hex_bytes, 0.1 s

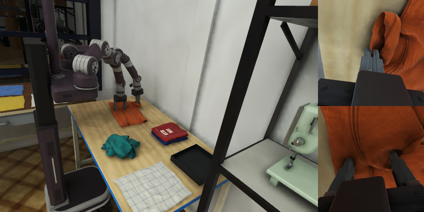R -252 693 1402, 0 100 0, 83 0 56, 71. L -119 678 1558, 10 99 7, -82 12 -56, 3. Base. Camera 711, 5 41 91, 99 -11 0

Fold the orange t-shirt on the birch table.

7E480777080080080047E800800800800800800FFF800800800
